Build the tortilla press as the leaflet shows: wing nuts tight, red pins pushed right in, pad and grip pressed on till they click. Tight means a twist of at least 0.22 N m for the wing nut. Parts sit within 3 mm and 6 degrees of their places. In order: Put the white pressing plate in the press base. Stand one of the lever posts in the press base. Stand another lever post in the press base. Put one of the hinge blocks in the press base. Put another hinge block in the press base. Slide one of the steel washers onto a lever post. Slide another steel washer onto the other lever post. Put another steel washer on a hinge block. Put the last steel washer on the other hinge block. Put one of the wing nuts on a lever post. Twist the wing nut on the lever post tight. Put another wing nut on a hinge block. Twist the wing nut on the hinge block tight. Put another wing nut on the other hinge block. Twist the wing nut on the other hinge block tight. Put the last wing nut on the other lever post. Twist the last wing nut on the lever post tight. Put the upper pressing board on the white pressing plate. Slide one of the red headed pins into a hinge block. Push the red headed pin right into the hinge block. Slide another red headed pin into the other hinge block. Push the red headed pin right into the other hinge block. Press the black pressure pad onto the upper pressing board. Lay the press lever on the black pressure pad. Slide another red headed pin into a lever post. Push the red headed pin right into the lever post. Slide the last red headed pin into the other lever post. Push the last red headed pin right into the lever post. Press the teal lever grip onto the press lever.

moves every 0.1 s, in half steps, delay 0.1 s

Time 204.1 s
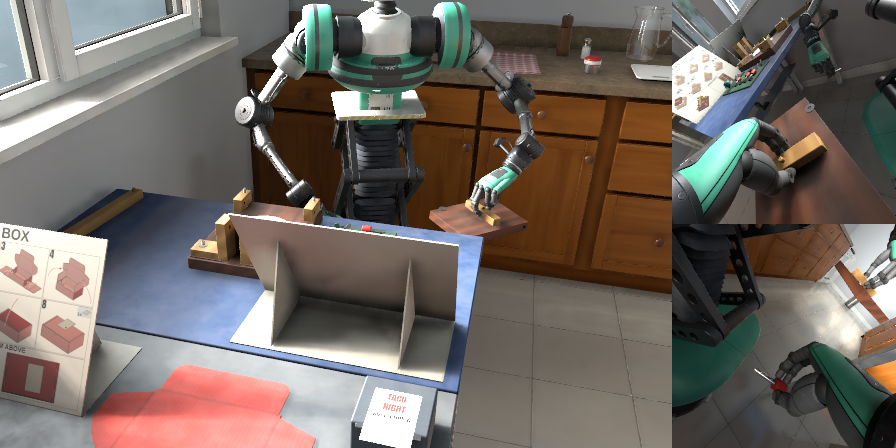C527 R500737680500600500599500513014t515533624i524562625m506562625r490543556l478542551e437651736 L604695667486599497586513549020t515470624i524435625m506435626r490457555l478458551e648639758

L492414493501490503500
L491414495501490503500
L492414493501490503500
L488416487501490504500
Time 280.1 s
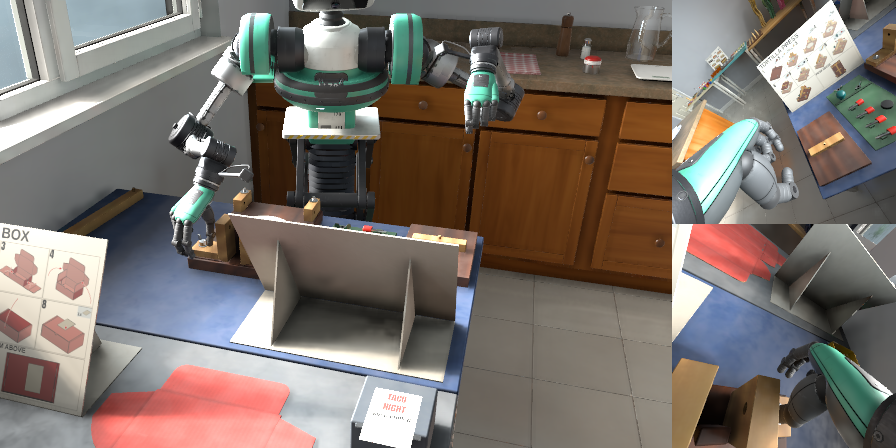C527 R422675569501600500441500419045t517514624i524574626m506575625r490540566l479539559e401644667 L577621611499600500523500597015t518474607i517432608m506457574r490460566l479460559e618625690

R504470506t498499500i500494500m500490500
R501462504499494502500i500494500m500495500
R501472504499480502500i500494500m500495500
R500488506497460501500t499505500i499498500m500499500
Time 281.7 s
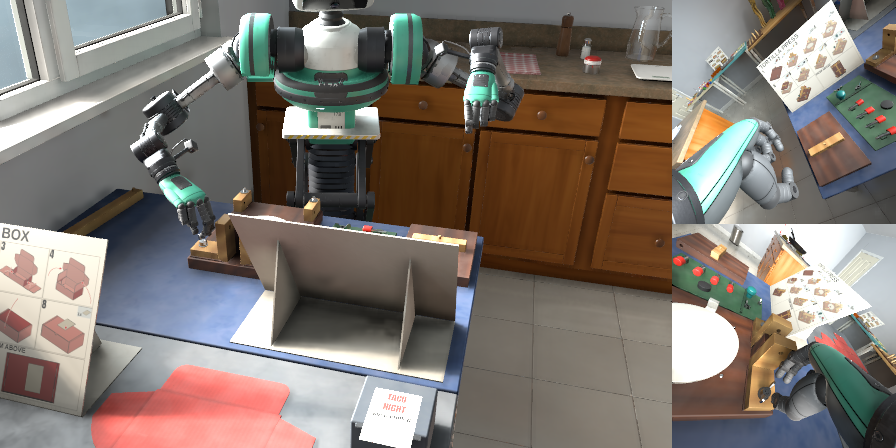C527 R422668577514599491584483449021t515529624i524565626m507564625r490540566l479539559e386631672 L577621611499600500523500597015t518474607i517432608m506457574r490460566l479460559e617625690

R499500508499422491500
R499498508501434492500
R501498504501464496500
R501498503500488500500
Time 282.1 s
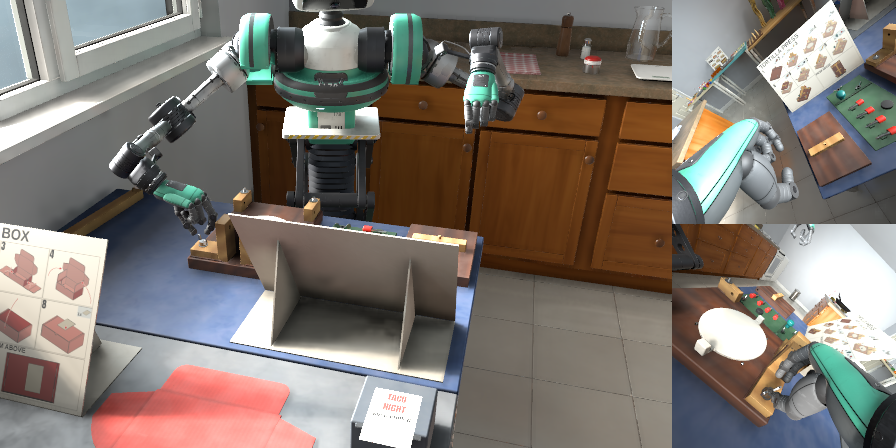C527 R422668579523597499597477496021t515529624i524565626m507565625r490540566l479539559e393629659 L577621610499600500523500597015t518474607i517432608m506457574r490460566l479460559e617625690

hold
hold
R500500500501486498500
R499502502501472496500
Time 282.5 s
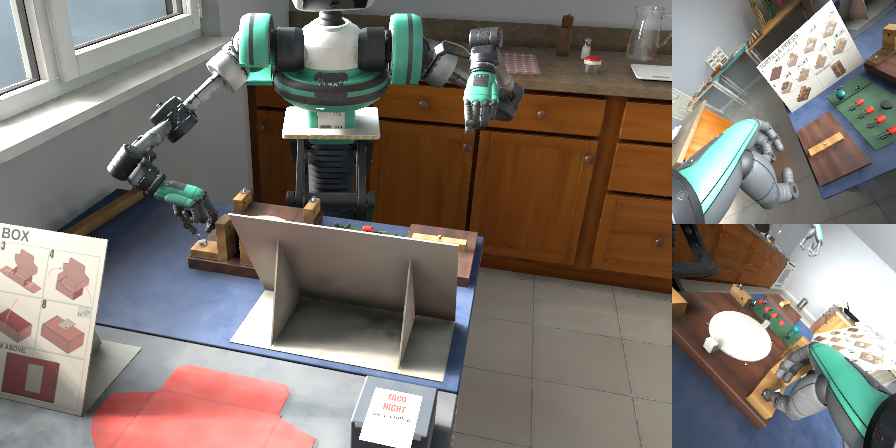C527 R422668579523597499597477499021t515529624i524565626m507565625r490540566l479539559e394629657 L577621611499600500523500597015t518474607i517432608m506457574r490460566l479460559e617625690

R499500502501476498500
R499498502500488500500
R499498502500496500500
hold
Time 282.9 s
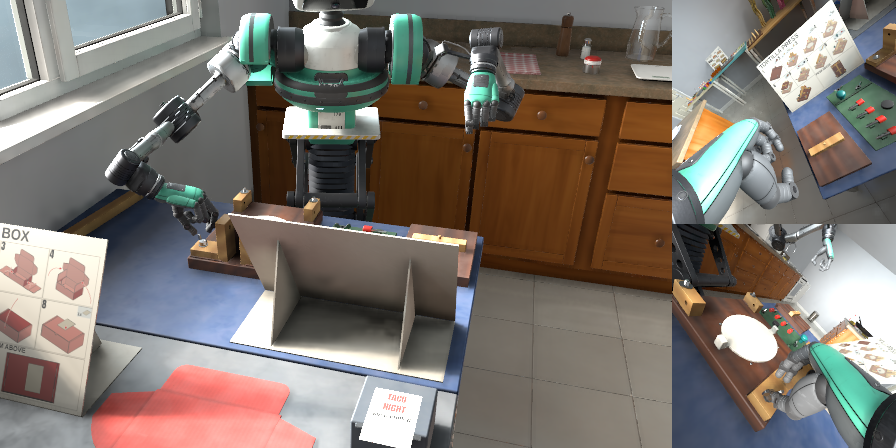C527 R422668580524597503596476513021t515529624i524565626m507565625r490540566l479539559e397627653 L577621610499600500523500597015t518474607i517432608m506457574r490460566l479460559e617625690

hold
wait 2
R502506501502504501500
R504514501502510501500
R501522503500514500500
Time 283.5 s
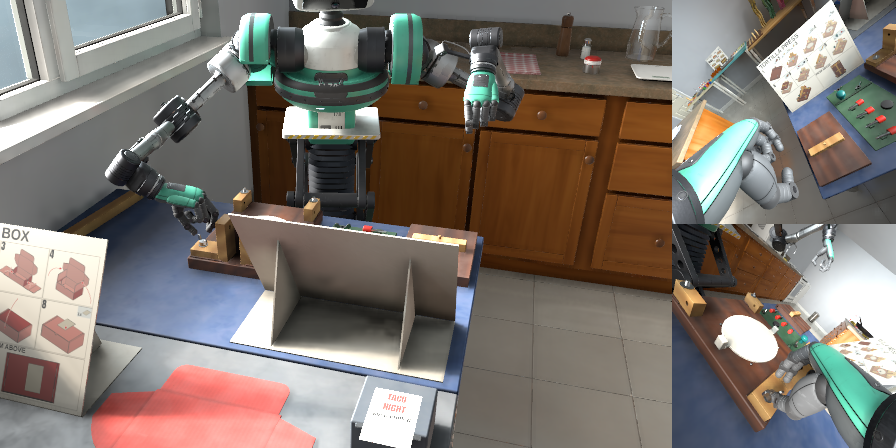C527 R422669580524597503596476511021t515529624i524565626m507565625r490540566l479539559e397628654 L577621611499600500523500597015t518474607i517432608m506457574r490460566l479460559e617625690

R499526502500514500500
R499522502500514500500
R502516501500516500500
R502510501500524500500
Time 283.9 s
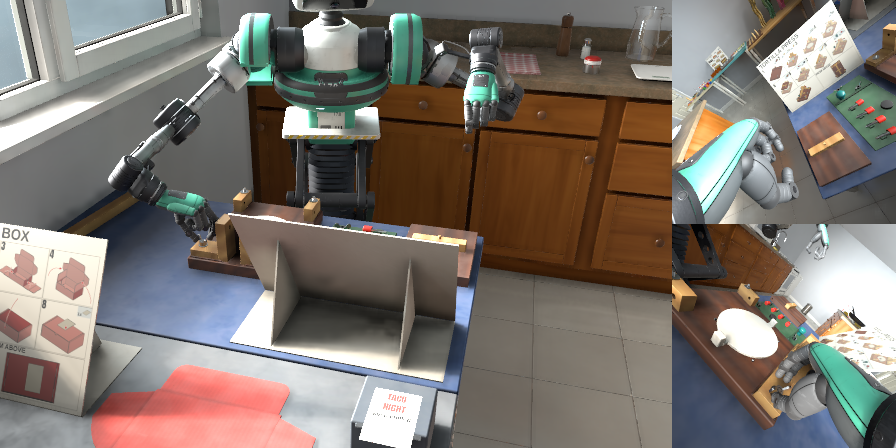C527 R422673580524597501597476501021t515529624i524565626m507565625r490540566l479539559e395631658 L577621610499600500523500597015t518474607i517432608m506457574r490460566l479460559e617625690

R501502503498532499500
R501500504498536499500
R503500503500536500500
R504500501500538500500
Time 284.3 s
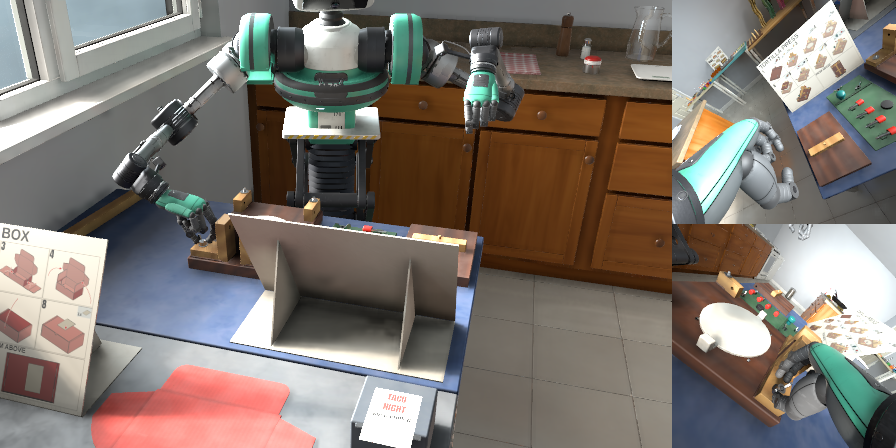C527 R422674580523597494595476478021t514529624i524565626m507565625r490540566l479539559e390634668 L577621611499600500523500597015t518474607i517432608m506457574r490460566l479460559e617625690

R504502501500538500500
R503502503500538500500t503501500e477498549
R503502503500538500500m499499500
R502502501499538497500t504501500
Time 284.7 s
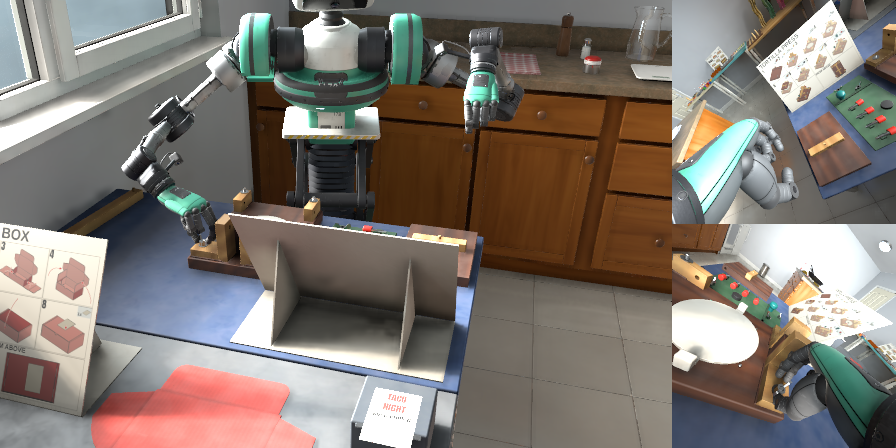C527 R423674580520597489585477453022t512528624i524565626m507566625r490540566l479539559e385634678 L577621611499600500523500597015t518474607i517432608m506457574r490460566l479460559e617625690

R502502501499538497500t505501500
R504502501500538500500
R504502501500538500500t506501501m500498500
R502504501500538500500
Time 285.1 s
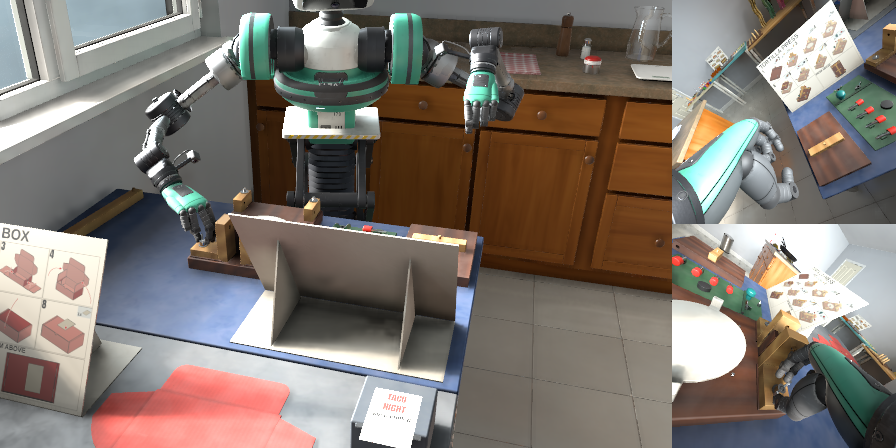C527 R423674580517597483568476431022t512528624i524565626m506566626r490540566l479539559e382633686 L577621611499600500523500597015t518474607i517432608m506457574r490460566l479460559e617625690

R502504501500538500500t507502500
R504504501500538500500m499497499
R504504501500538500500t508502500
R502504501502538501500
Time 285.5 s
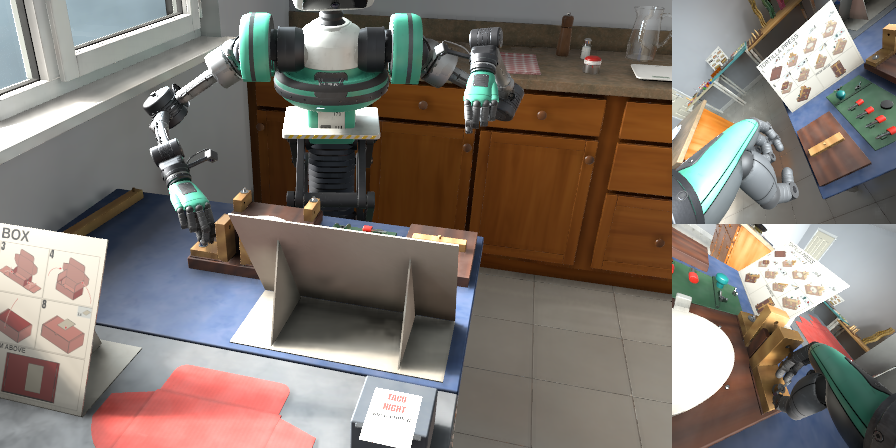C527 R423674580512597479547476415022t512528624i524565626m506566626r490540566l479539559e380631690 L577621611499600500523500597015t518474607i517432608m506457574r490460566l479460559e617625690

R503504499502538501500t509503500m500496498
R503504499500540500500
R503504499500540500500t510503499
R503504499500540500500t511503499m499495498
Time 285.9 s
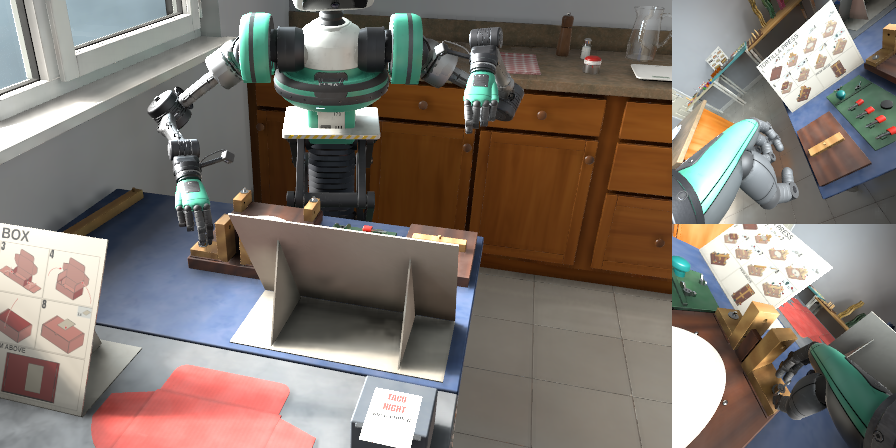C527 R423674579506597476522476406022t512528625i524565626m507567626r490540566l479539559e385638692 L577621611499600500523500597015t518474607i517432608m506457574r490460566l479460559e617625690

R503504499500538500500m498494498
R503504499500530500500t512504500
R503504499500522500500
R502504501500516500500t514505499m498493497
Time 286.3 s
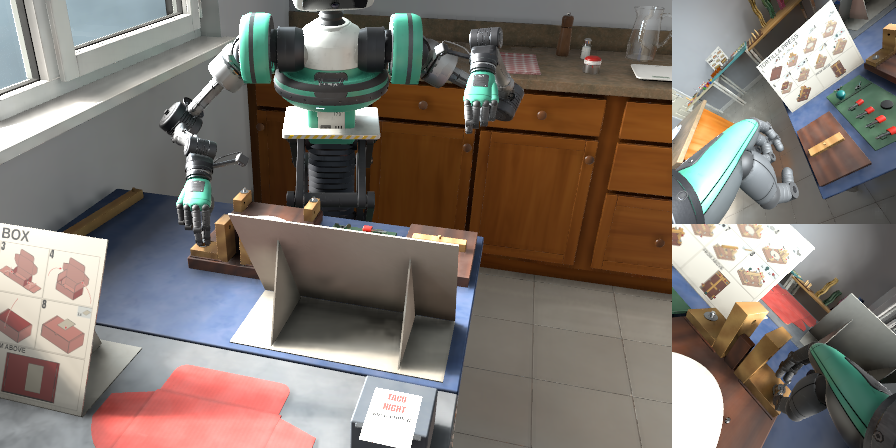C527 R424674579500597475500475403023t511528624i524565626m507567626r490540566l479539559e391645692 L577621611499600500523500597015t518474607i517432608m506457574r490460566l479460559e617625690

R500504500502514501500
R501504498502516501500t515505499
R501504498500516500500t516505499m499492497
R502504501500516500500m499492497
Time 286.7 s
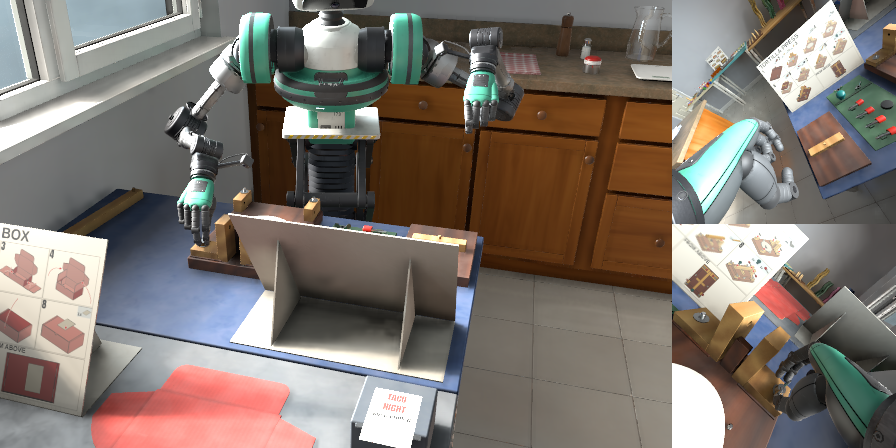C527 R424674579498597476492476403023t512528624i524565626m506566626r490540566l479539559e394648692 L577621611499600500523500597015t518474607i517432608m506457574r490460566l479460559e617625690

R502504501500516500500t517506499m499491497
R500500500500498500500t518506499
Rt518507499
Rt518507498m498491496
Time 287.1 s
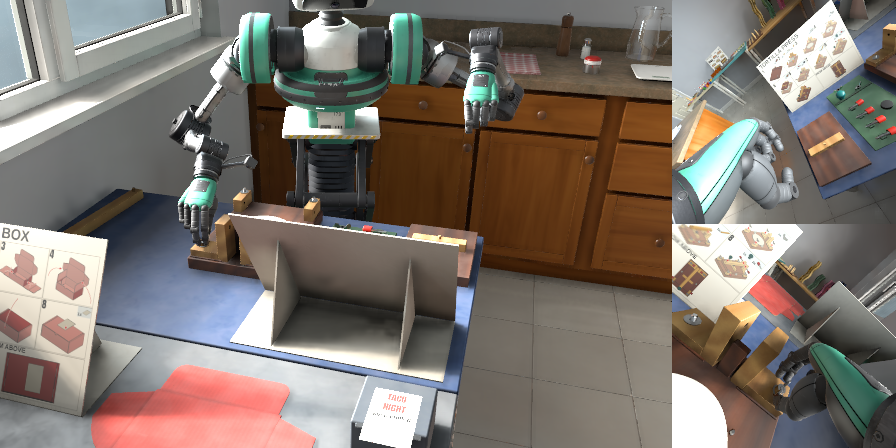C527 R423674579497597476490476403023t513527624i524565626m507566626r490540566l479539559e394648692 L577621610499600500523500597015t518474607i517432608m506457574r490460566l479460559e617625690

Rm498491496
Rt518508498
Rm499490496
R500500500500500500500t518505498i500503500m499493496
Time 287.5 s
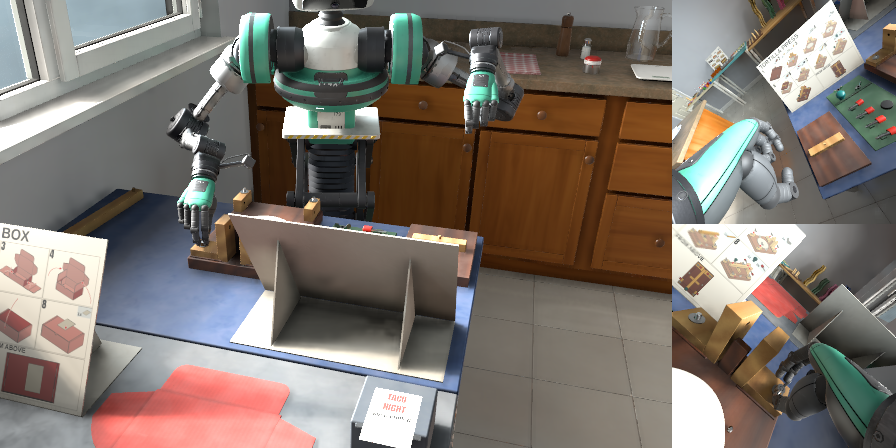C527 R423674579497597476491476403023t513528624i524565626m506566626r490540566l479539559e394648692 L577621610499600500523500597015t518474607i517432608m506457574r490460566l479460559e617625690

R500500500500488500500t519504498i500504500m499494496
R501500503501476498500m499495496
R501500503499472497500t517503498m499496497
R502500501498472499500
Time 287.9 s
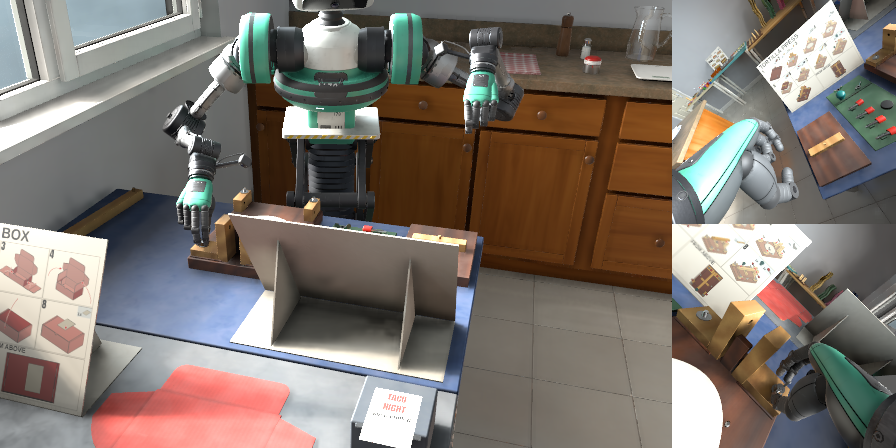C527 R423674579500597476503476403024t517528624i524568626m506566624r490540566l479539559e389643693 L577621610499600500523500597015t518474607i517432608m506457574r490460566l479460559e617625690

R504498501500482500500m499497498
Rt511501499
Rt508501499m499498499
Rm500499500
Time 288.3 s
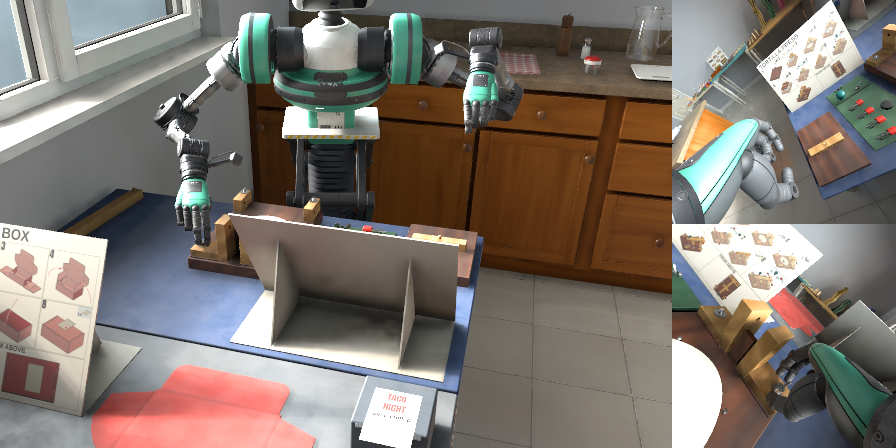C527 R423674579503597476514476404026t523526624i524569626m505565624r490540566l479539559e386640692 L577621610499600500523500597015t518474607i517432608m506457574r490460566l479460559e617625690

Rt505502500
R503490499498500499500t503503500e502494501 L502490501e500492500
R499474497t491501501i500497500m501501501e503480503 L499474502e499478502
R496458499t492499501i500499500m501503502e505464504 L499460502498500499500e499462504
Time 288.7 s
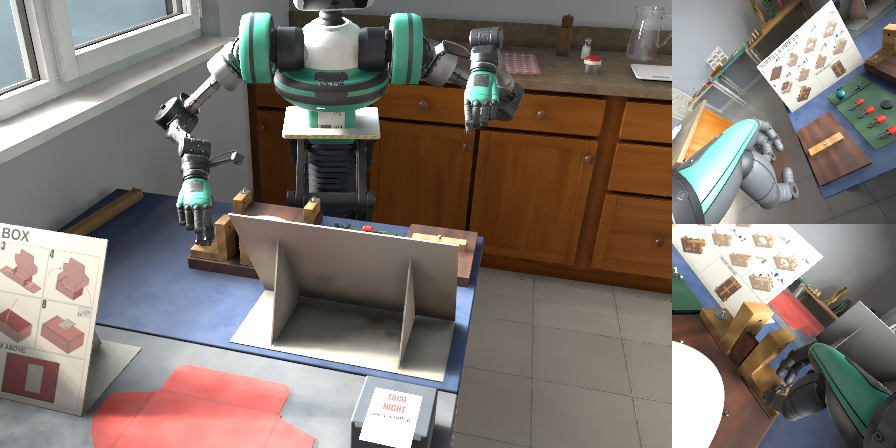C527 R424672579503597476514475404025t528526624i524568626m505565624r490540566l479539559e387638693 L577620611499600500523500597015t518474607i517432608m506457574r490460566l479460559e618623690

R497448501t492499501e506458502 L501450503e501450504
R499446502t492500500i500501500m500502501e504456501 L501446503e502446501
R500452500i500501500m500501500e504458501 L500450500e502448501
R500458500e506460502 L499458497e501452504
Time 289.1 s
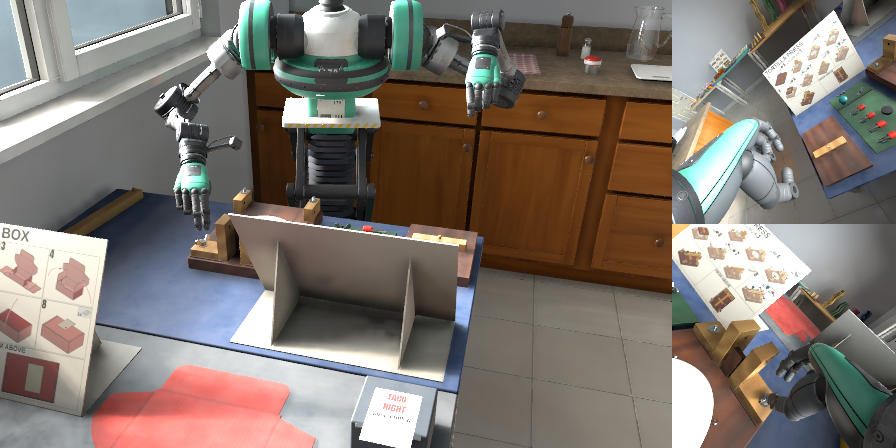C527 R423661579503597475514475404028t517525625i524568626m506568626r490540566l479539559e387629693 L577608611499600499524501597015t518474607i517432608m506457574r490460566l479460559e618612690

R500462500e505460504 L500462500e500456506
R500460500e506460502 L500460500e501456504
R500462500e506462502 L500462500e501456504
R500464500e506462502 L500464500e501458504
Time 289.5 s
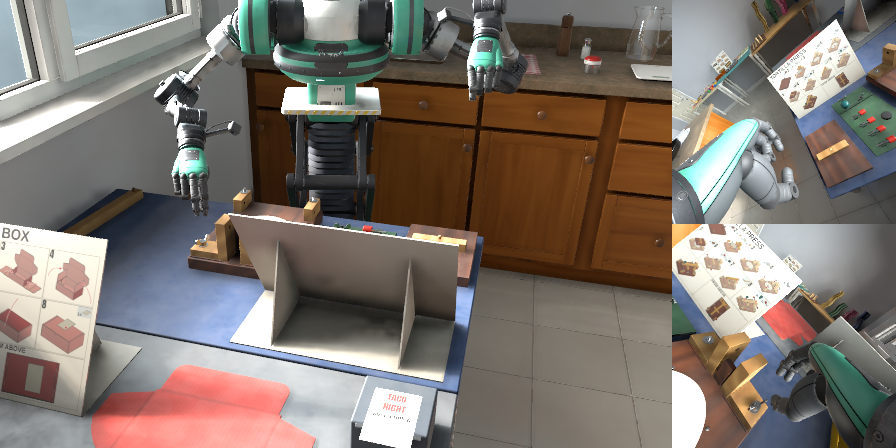C527 R423652579503597475514475404028t515526625i524568626m506568625r490540566l479539559e389620693 L577600611499600499524501597015t518474607i517432608m506457574r490460566l479460559e618602691

R500464500e506462502 L500464500e499458504
R500466500e506462502 L501464498e499458504
R500474500e508464503 L501472498e497464508
Re508480503 L500490500502500501500e498480506
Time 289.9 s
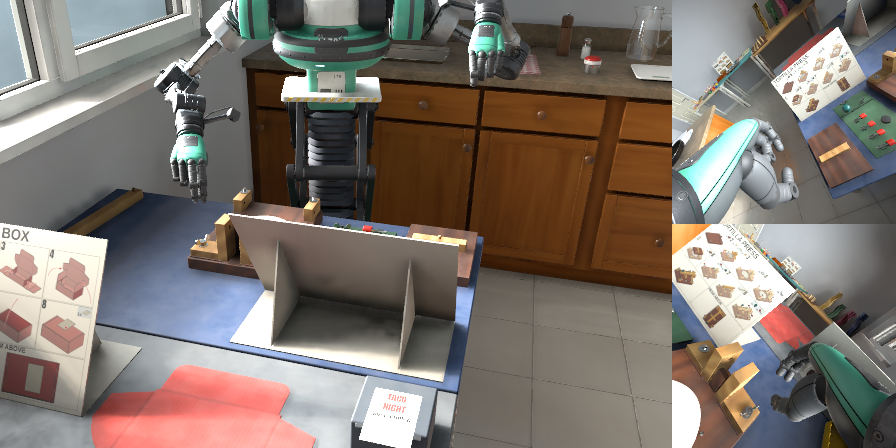C527 R423645579503597475514475404028t515526625i524568626m506568625r490540566l479539559e390612694 L577592610499600499524501597015t518474607i517432608m506457574r490460566l479460559e618593692

hold
hold
hold
hold
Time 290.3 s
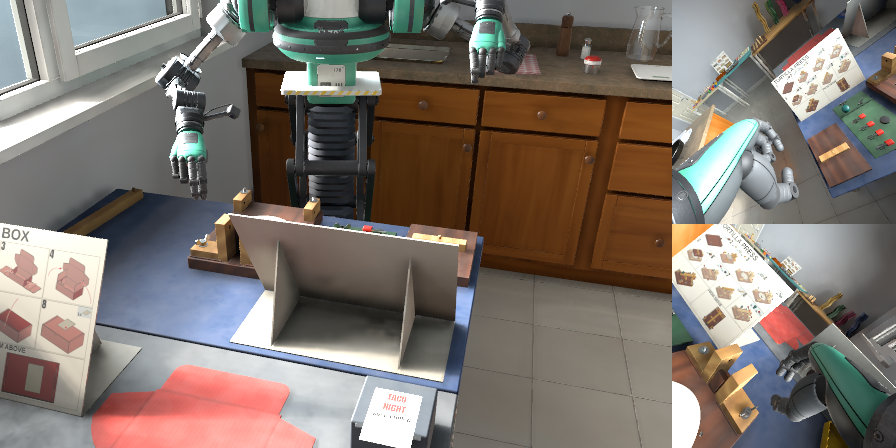C527 R424645579503597476514475404028t515526625i524568626m506568625r490540566l479539559e390612694 L577592611499600500524500597015t518474607i517432608m506457574r490460566l479460559e618592693

R522500497
R549506494498500499500
R579512487496500499500
R598514481494500500500
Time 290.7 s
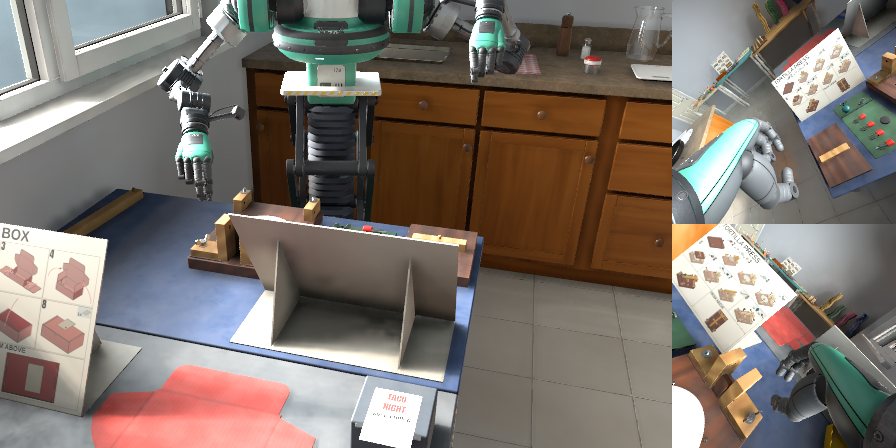C527 R430646578504597475514475404028t515526625i524568626m506568625r490540566l479539559e396616691 L577591611499600500524500597015t518474607i517432608m506457574r490460566l479460559e618592693

R609516479494500500500
R613516478494500500500t500503500i500497500m500497500
R615516479492500497500t501505499i500497499m500498499
R613518480492500497500t500502500i500498500m500498500
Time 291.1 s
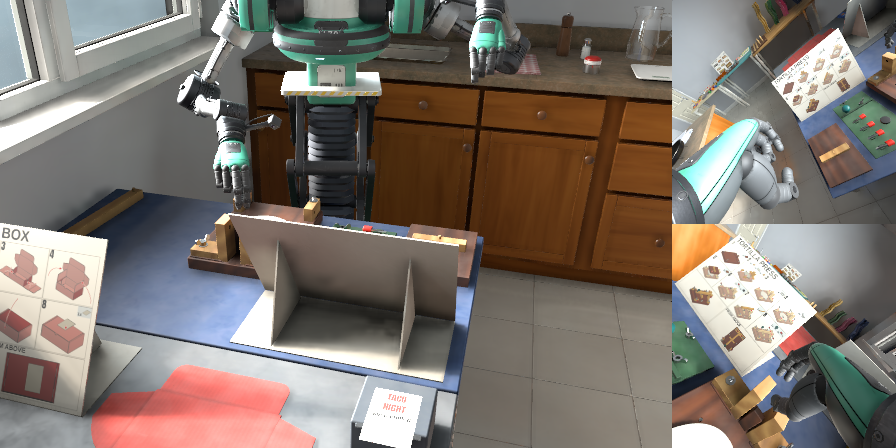C527 R454649573504596471514471405024t515527625i524567626m506567625r490540566l479539559e412624685 L577592611499600500524500597015t518474607i517432608m506457574r490460566l479460559e618592693

R610520481492500499500
R610526481494500500500t500499500 L500498500
R608536480494500500500e572506474
R601550482494500498500e547494463
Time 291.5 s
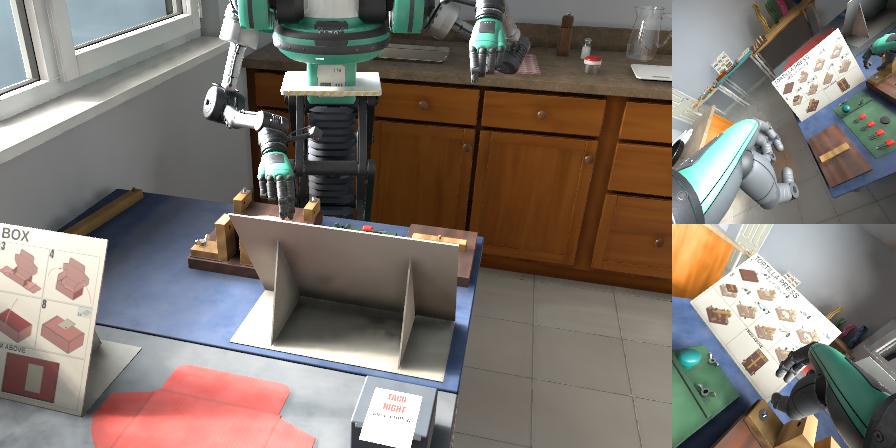C527 R478654569505594466514466407022t515528624i524566626m506566625r490540566l479539559e429628679 L577591611499600500524500597015t518474607i517432608m506457574r490460566l479460559e618592693

R583568486494500498500e526486460
R559580489e526488469
R534570493496498499500e528496486
R513556498e522502499
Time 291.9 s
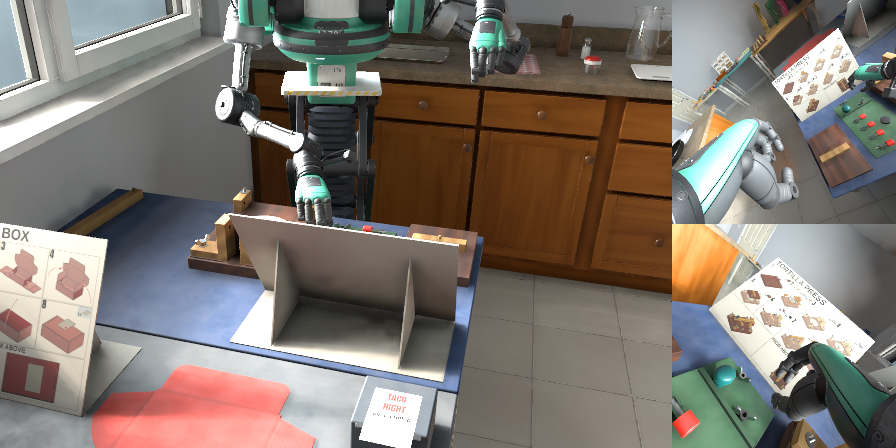C527 R495669565506593463514463408022t515528624i524565626m506565625r490540566l479539559e436626672 L577591610499600500524500597015t518474607i517432608m506457574r490460566l479460559e618592693

R502536501
R497518501
R497506501
hold
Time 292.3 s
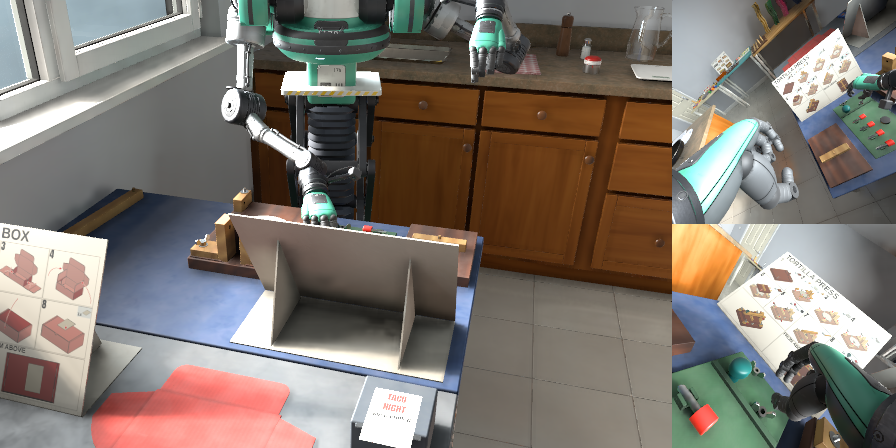C527 R496675565506593463514462409022t515528624i524565626m506565625r490540566l479539559e438626673 L577591611499600500524500597015t518474607i517432608m506457574r490460566l479460559e618592693

R498500499
hold
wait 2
R500514500500496500500
R500528500499492502500
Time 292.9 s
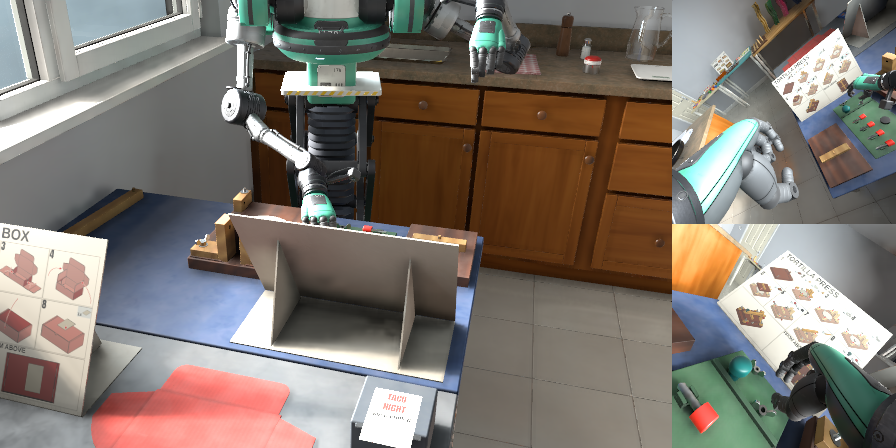C527 R496676565506593463514462409022t515528624i524565626m506565625r490540566l479539559e438626673 L577591611499600500524500597015t518474607i517432608m506457574r490460566l479460559e618592693

R500530500499492502500
R499524502
R499516502
R500510500
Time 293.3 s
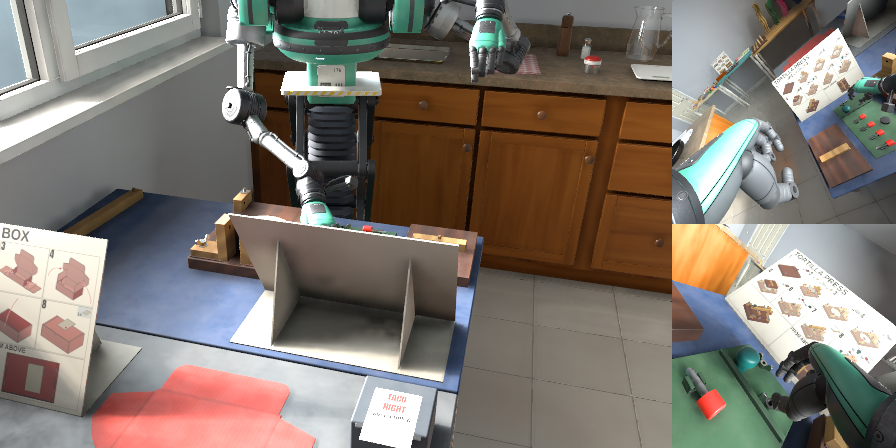C527 R496682565507593463519462409022t515528624i524565626m506565625r490540566l479539559e439626673 L577591610499600500524500597015t518474607i517432608m506457574r490460566l479460559e618592693

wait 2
R498502499
hold
Rt501499501
hold
R498504499
Rt501498501
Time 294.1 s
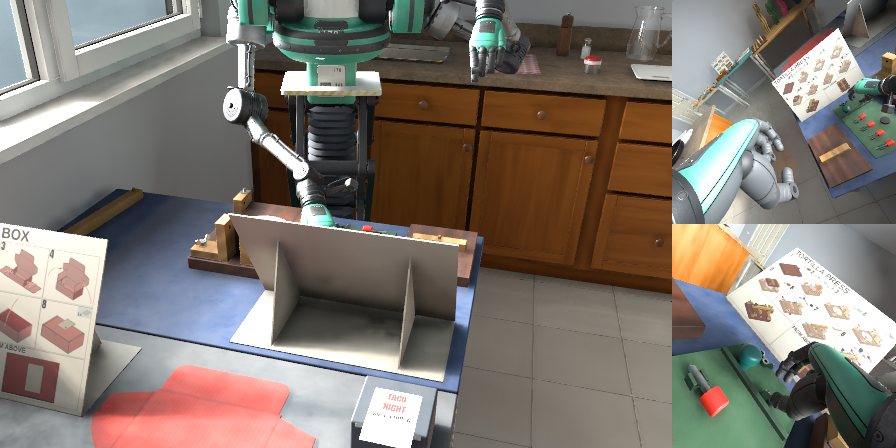C527 R496682565507592463519462409021t515530624i524565626m506565625r490540566l479539559e439626672 L577591611499600500524500597015t518474607i517432608m506457574r490460566l479460559e618592693

hold
R496504492
R495504483t500497500
R492504480t500497500
R492502480
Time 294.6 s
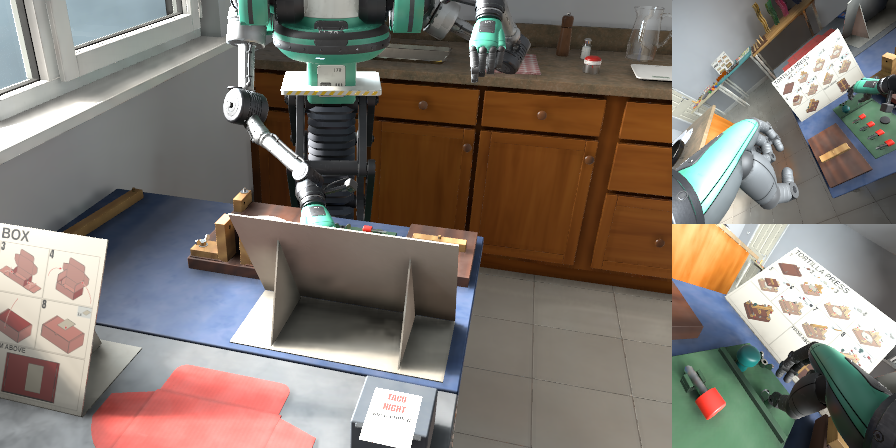C527 R495682563507593463519462409022t516529625i524565626m506565625r490540566l479539559e440625670 L577591611499600500524500597015t518474607i517432608m506457574r490460566l479460559e618592693

R493504485
R496504488
R496504492t499498500
hold
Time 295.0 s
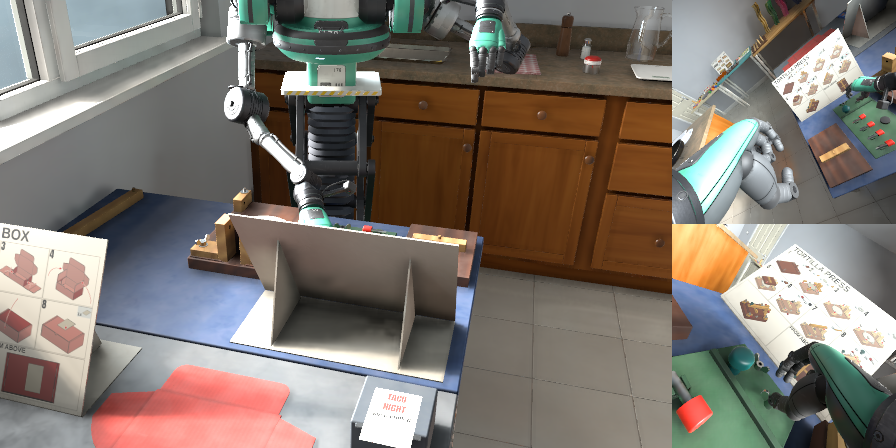C527 R494682561507593463519462409022t516528624i524565626m506565625r490540566l479539559e440624668 L577591611499600500524500597015t518474607i517432608m506457574r490460566l479460559e618592693

hold
hold
R498482499502500501500
R497468501508502501500
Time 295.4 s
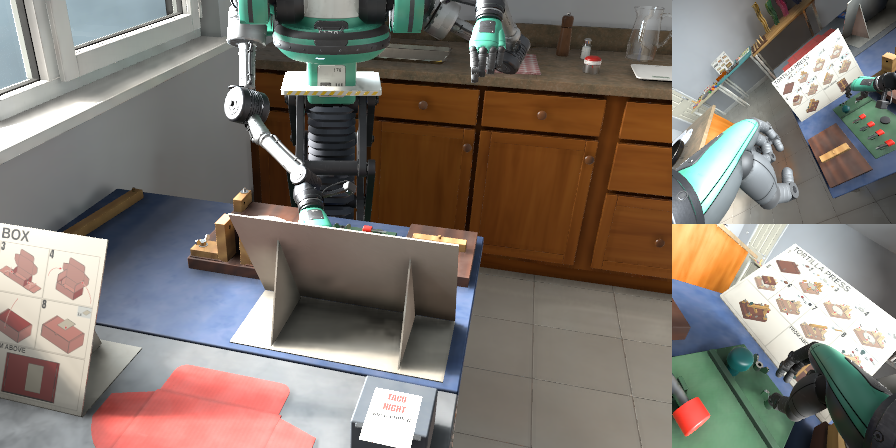C527 R494682560507593463519462409023t515528624i524565626m506565625r490540566l479539559e440624668 L577591611499600500524500597015t518474607i517432608m506457574r490460566l479460559e618592693

R496474505522502503500t499501500
R495496509538500507500t500502500
R496506511544498509500
R499506510542498508500
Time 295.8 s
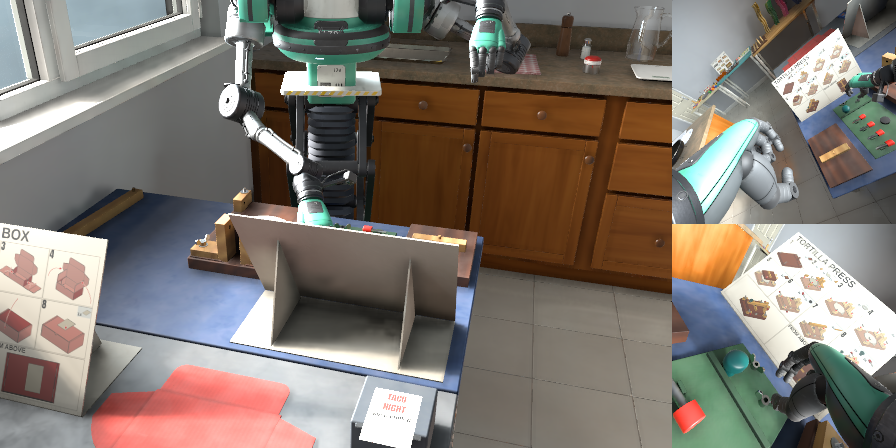C527 R493679562504598482519481404023t515528624i524565626m506565625r490540566l479539559e438619662 L577591611499600500524500597015t518474607i517432608m506457574r490460566l479460559e618592693

R497504508530500506500
R499500504516500503500
hold
hold
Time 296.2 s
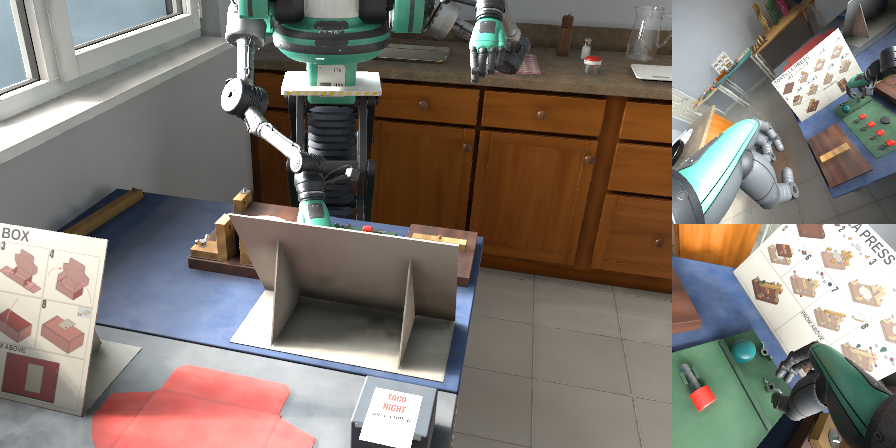C527 R493680564500600500520500402022t515528624i524565626m506565625r490540566l479539559e441616658 L577591610499600500524500597015t518474607i517432608m506457574r490460566l479460559e618592693

hold
hold
hold
R504514501500504500500
R506526502500508500500
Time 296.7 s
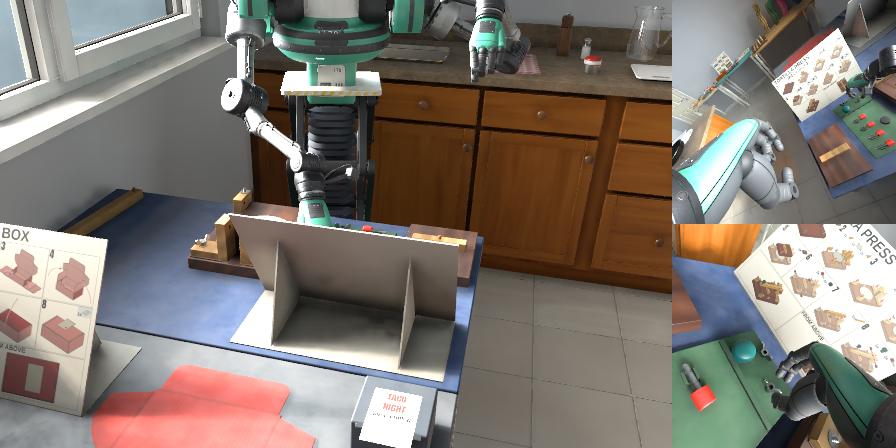C527 R493681564500600500519500402022t515528624i524565626m506565625r490540566l479539559e442616658 L577591611499600500524500597015t518474607i517432608m506457574r490460566l479460559e618592693

R506528502
R502524501
R500518500
R500510500
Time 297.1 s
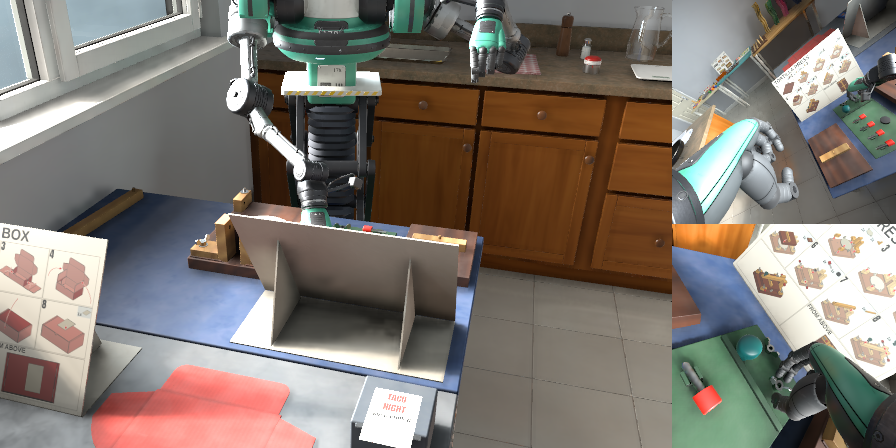C527 R494686565500600500517500401022t515528624i524565626m506565625r490540566l479539559e445616658 L577591611499600500524500597015t518474607i517432608m506457574r490460566l479460559e618592693

R500504500
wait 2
Rt500502500i500497500m500497500
Rt500505500i500495500m500495500
Ri500494500m500495500
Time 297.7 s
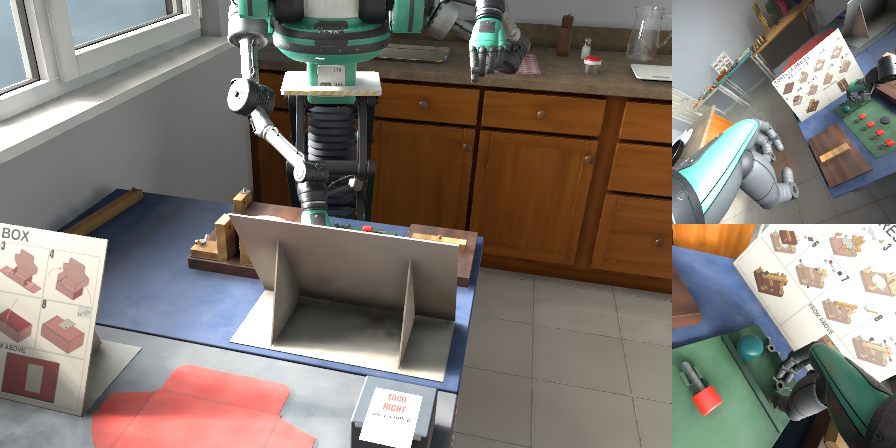C527 R494686564500600500517500401020t515529624i524564626m506564625r490540566l479539559e445615658 L577591611499600500524500597015t518474607i517432608m506457574r490460566l479460559e618592693

Rt500505500i500494500m500495500
Rt500506500i500494500m500495500
Ri500494500m500495500
Rt500502499i500498499
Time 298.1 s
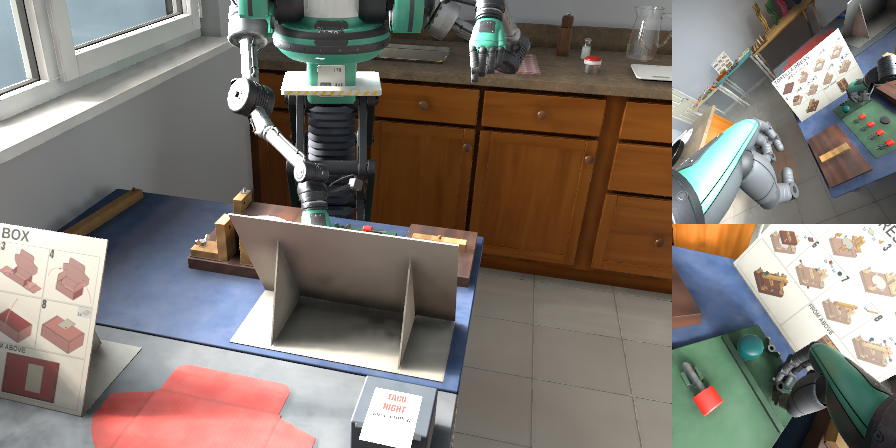C527 R494686565500600500517500401011t514532625i524557626m506558626r490540566l479539559e445615658 L577591611499600500524500597015t518474607i517432608m506457574r490460566l479460559e618592693

Rt501507498i499497499m500498499
Rt501512496i498496498m500497497r500500497l500500498
Rt502516495i498494498m500496497l501500497
Rt502514496r500500497
